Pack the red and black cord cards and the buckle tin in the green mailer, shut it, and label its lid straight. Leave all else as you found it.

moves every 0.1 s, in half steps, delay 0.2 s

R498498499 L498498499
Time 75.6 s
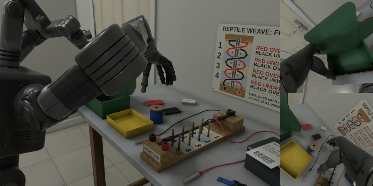C520 R510565446500600500568500574096t515488623i521606624m504606625r487607622l472604602e484521349 L447567511500600500432500426096t515512623i521394624m504394625r487393622l472396602e370529543

hold
Li501500500r500511501l500502501
Li502500500m501500500r500542494l502524507
R496496501 Li502500500m502500500r502563467l506554496
Lr503550448l507561468
Lr502523457l505538455
Ll501511465
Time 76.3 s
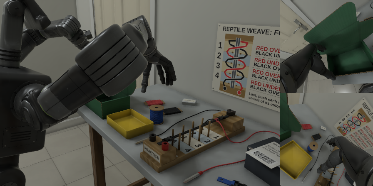C520 R510565446500600500568500574096t515488623i521606624m504606625r487607622l472604602e484521349 L447567511500600500432500426096t515512623i523395624m505394625r488438613l474424609e370529543

Ll500500486
Lr500500498l501500497
Lr500500498l501500498
Ri501500500r500489501l500498501 Lr500500498
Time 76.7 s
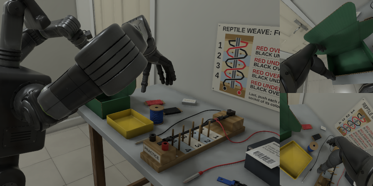C520 R510564446500600500568500574096t515488623i521606624m504606625r487607622l472604602e484521349 L447567511500600500432500426096t515512623i523394624m506394625r490461570l478462563e370529543

Ri502500500m501500500r500458494l502476507 Lr500500498
Ri502500500m502500500r502437467l506446496 Ll500500499
Rm502500500r503450448l507439468
Rl505462455 Lr500499499l500499499
Rl501489465
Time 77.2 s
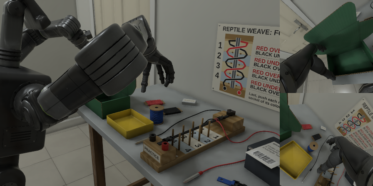C520 R510564446500600500568500574096t515488623i523605624m505606625r488562613l474576609e484521349 L447567511500600500432500426096t515512623i523394624m506394625r490461568l479462561e370529543

Rl500500486 Lr500499499
Ri500498501r500501495l500501494 L496498501i501502501
Rt500506501i500491501m500494500 L486496506t500494501i501509501m500506500
Rt500511501i500486501m500488500 L469494514500504500500t500489501i500514501m500512500
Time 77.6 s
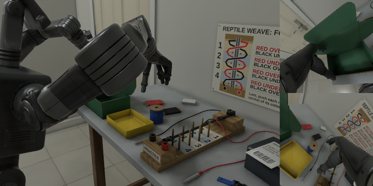C520 R510564446500600500568500574096t515488623i523606624m506606625r490540571l478538563e484521349 L447567511500600500432500426096t515512623i523394624m506394625r490460567l479461560e370529543

Rt500511501i501488500m500488500r500500499 L445490526500506500500t500489501i500512500m500512500
Rt500512500i501497500m500488500 L421486536500508500500t500488500i500510500m500512500
Rt500506500i500496500m500495500 L406484544500508500500t500487500i500511500m500512500
Rt500502500i499500500m501500500 L401482547500510500500t500487500i500511500m500512500
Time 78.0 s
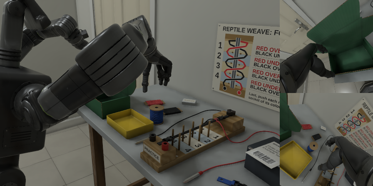C520 R510565446500600500568500574081t515498624i523592626m506596625r490541566l478539560e484521349 L442566513500600500431500428081t515502624i524408626m506404625r490460566l479461560e364531545

Rt500507501i500494500m500497500r500500499l500500499 L401484547500510500500t500487500i500511500m500512500e376530504
Rt500502500i500499500m500498500r500499500 L403484547500510500500t500489500i500512500m500512500
Rt500506500i500498500m500497500r500500499 L403482547500510500500t500490500i500510500m500512500
Rt500512499i500495500m500494499r500500497l501501498 L406482546500510500500t500491500m500505500
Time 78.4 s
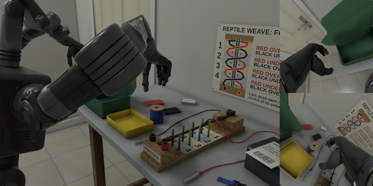C520 R510564446500600500568500574070t515504625i523589626m507591625r490540566l478539560e484521349 L423563523500600500426500432052t515487624i524421626m506419625r490460566l479461560e341536548

Rt500498500i500501500m500499500r499500500l501500500 L420486540500510500500t500498500m500505500
Rm500501500r500500501 L440490529t500497500i500501500
L464494517499504502500t500498499i500503499m500503499r500500499l500500499
Rl500500501 Lt501491499i499505499m500504499r500500497l500500498
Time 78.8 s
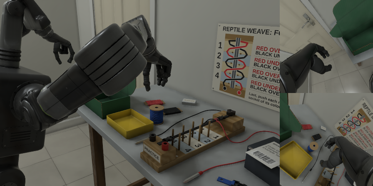C520 R510564446500600500568500574056t515514624i524585626m506585625r490540564l479539558e484521349 L405560532501600500422501438031t515476624i524431626m506429625r490460566l479461560e319545545

Rm500501500 Lt500499500i500501500m500501500r500500499l501500500
Li500498501m501499501r500500501l500500501
Ll500500501
L498496499i500498500
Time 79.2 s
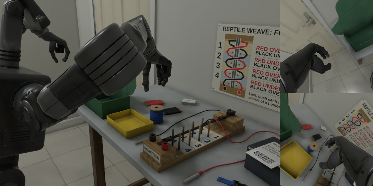C520 R510564446500600500568500574067t515506625i524588626m506588625r490540566l479539560e484521349 L401559534500600500421500439022t516471624i523435625m506434625r490460565l479461559e315547543

Lm500499500
R499496498
R497496497
hold
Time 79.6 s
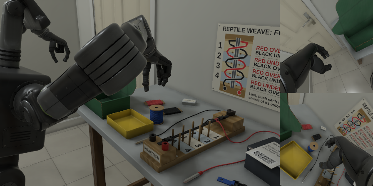C520 R510564446500600500568500574068t515506625i524588626m506588625r490540566l479539560e484521349 L401559534500600500421500439028t515474624i523432625m507432626r490460566l478461560e315547543

hold
hold
R499496498 L499496498
R497482497501500498500e497486497 L497482495502500499500e507498504
R495462495e493464494 L495462495e517494507
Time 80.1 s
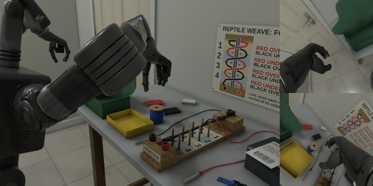C520 R510564446500600500568500574068t515506625i524588626m506588625r490540566l479539560e484521349 L401559534500600500421500439028t515474624i523432625m507431626r490460566l478461560e315547543

R495444495502500499500e491444495 L493446494e523486508
R497440497e492436498 L495444496e526480505
R500448500e493436502 L500450500e524478503
R501458502e495438505 L503458503e520482502
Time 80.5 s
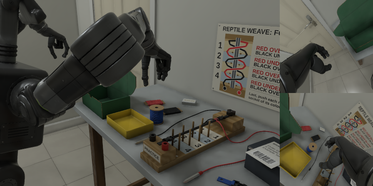C520 R509557445501600501568499574068t515506625i524588626m506588625r490540566l479539560e483515348 L400552533501600501421501439028t515474624i523431625m507431626r490460566l478461560e318545545

R501478502498500501500e498448506 L503476505e513490498
R503492503e503472505 L503492505498500501500e514504502
Le510510503
hold
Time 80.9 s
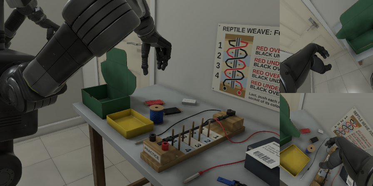C520 R509549445500600501567500574068t515506625i524588626m506588625r490540566l479539560e482503349 L400544534501600501421501439028t515474624i523432625m507431626r490460566l478461560e322542545

hold
hold
hold
R499498498
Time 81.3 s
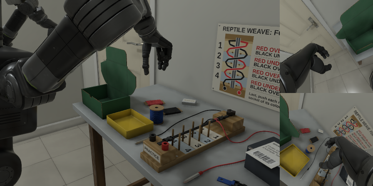C520 R510549446500600500568500574068t515506625i524588626m506588625r490540566l479539560e482502349 L401545534500600500421500439028t515474624i523431625m507431626r490460566l478461560e323543545

R506496493
R517494484502502501500
R530490475506504502500
R539490465508504502500e500532471 L499498498
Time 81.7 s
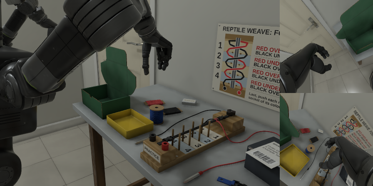C520 R510549445500600500568500574068t515506625i524588626m506588625r490540566l479539560e482502349 L401544534500600500421500439028t515474624i523431625m507431626r490460566l478461560e323543545

R547492457508504502500e499538466
R553496451508504502500e502548465
R558504448509504505500e506562464
R561514447510502507500e509572467
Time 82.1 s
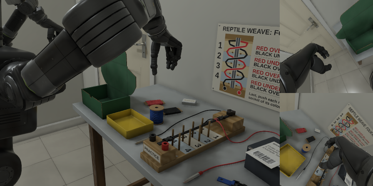C520 R518548439498600505569498572068t515506625i524588626m506588625r490540566l479539560e482509343 L401544534500600500421500439028t515474624i523431625m507431626r490460566l478461560e323543545

R560524450510498509500e514582473
R556536458510492509500e518588482
R550548471510488509500e523592494
R544558490510482509500e527590508
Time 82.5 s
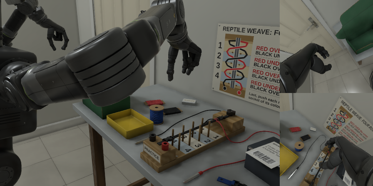C520 R530550429494599512570496571068t515506625i524588626m506588625r490540566l479539560e484523336 L401544534500600500421500439028t515474624i523432625m507431626r490460566l478461560e323543545

R537564508510476509500e535588524
R527568530508470509500e542588541
R517564551507466506500e546582559
R506554573504460501500e546568573
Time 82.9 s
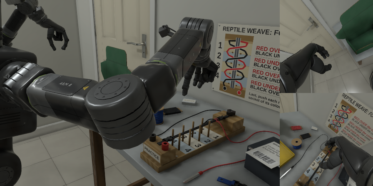C520 R539562426485597518562495579068t515506625i524588626m506588625r490540566l479539560e490542337 L401544534500600500421500439028t515474624i523432625m507431626r490460566l478461560e323543545

R497550584502458499500e545556583
R489538597502454494500e545534592
R484528601501454490500e540520594
R477512604500454485500e535506595
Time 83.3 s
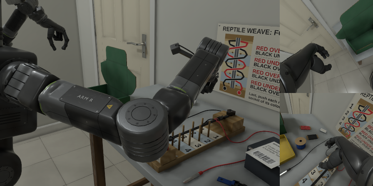C520 R541574439477596517539493592068t515506625i524588626m506588625r490540566l479539560e499556351 L401544534500600500421500439028t515474624i523432625m507431626r490460566l478461560e323543545

R472504600498454485500e529496596
R472494590497456482500e524484590
R473486582497460480500e518476582
R475482572497466480500e512472574
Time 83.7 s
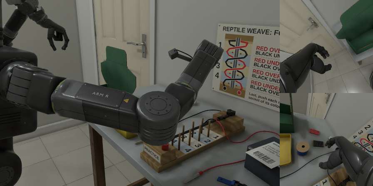C520 R538579460481598509506492599068t515506625i524588626m506588625r490540566l479539560e507558371 L401545534500600500421500439028t515474624i523431625m507431626r490460566l478461560e323543545

R477480560497470482500e509470565
R480482548496474484500e505472555
R485484539498478487500e502476544
R488484528497484489500e501480534
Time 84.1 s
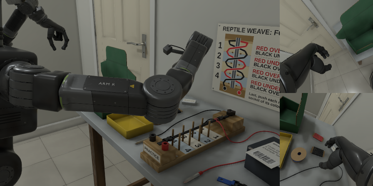C520 R533576476493600502477496597068t515506625i524589626m506588625r490540566l479539560e510552389 L401545534500600500421500439028t515474624i523432625m507431626r490460566l478461560e323543545

R494488515498492493500e500488521
R496494507499496496500e499494510
hold
hold
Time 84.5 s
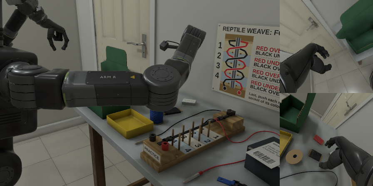C520 R531574481499600500468500595068t515506625i524589626m506588625r490540566l479539560e510549393 L401545534500600500421500439028t515474624i523432625m507431626r490460566l478461560e323543545

hold
hold
R497518503
R496542507
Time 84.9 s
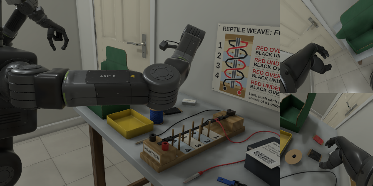C520 R531574481500600500467500595068t515506625i524589626m506588625r490540566l479539560e510549394 L401544534500600500421500439028t515474624i523431625m507431626r490460566l478461560e323543545

R495568511
R494580515502500501500
R492584514
R492578512
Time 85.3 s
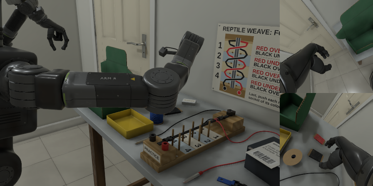C520 R531581483500600500468500595068t515506625i524589626m506588625r490540566l479539560e510552394 L401545534500600500421500439028t515474624i523432625m507431626r490460566l478461560e323543545

R496566507
R499554502e498518499
R500546500
R498538499
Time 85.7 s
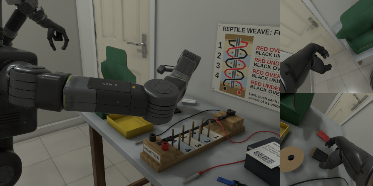C520 R530597485500600500467500595068t515506625i524589626m506588625r490540566l479539560e509560394 L401545534500600500421500439028t515474624i523432625m507431626r490460566l478461560e323543545

R498524499
hold
hold
Rt500502500i500498500m500497500
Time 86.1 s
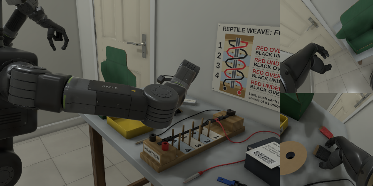C520 R530606486500600500468500595068t515506625i524588626m506588625r490540566l479539560e508562394 L401545534500600500421500439028t515474624i523432625m507431626r490460566l478461560e323543545

Rt500504500i500496500m500495500
Rm500495500
Rt500504500i500496500m500495500
Rt500503500i500496500m500495500
Rt500504500i500496500m500495500
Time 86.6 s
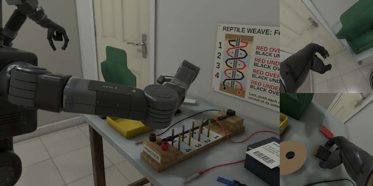C520 R530606486500600500468500595060t515509625i523585626m506583625r490540566l479539560e508562394 L401545534500600500421500439028t515474624i523432625m507431626r490460566l478461560e323543545

Rt500504500i500495500m500495500
Rt500504500i500495500m500495500
Rt500504500i500495500m500495500
Rt500499500i500494500m500501500
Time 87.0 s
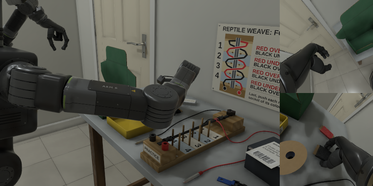C520 R530606486500600500468500595051t515513625i523580626m506578625r490540566l479539560e508562394 L401545534500600500421500439028t515474624i523432625m507431626r490460566l478461560e323543545

Ri500494500m500501500
Rt500503500i500499500m500498500
Rt500511499i500498499m500495499r500500499l500500499
Rt501517498i500496499m500492498r500500497l501500497
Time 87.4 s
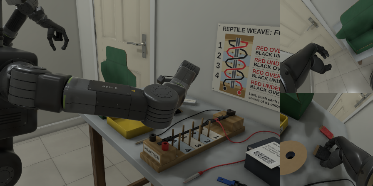C520 R530606486500600500468500595048t515512625i524575626m506577625r490540566l479539560e508562394 L401545534500600500421500439028t515474624i523432625m507431626r490460566l478461560e323543545

Rt501516498i499493499
Rt501516498i499492499m500491498r500500497l501501497
Rr500500497l501500497
Rr500500497
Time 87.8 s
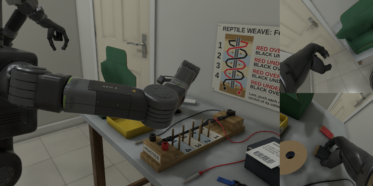C520 R530606486500600500468500595045t515515625i524575626m507575625r490540563l479539557e508562394 L401545534500600500421500439028t515474624i523431625m507431626r490460566l478461560e323543545

Rr500500497l500500498
hold
R499486498r500501497l500501498
R499466498
R499442498
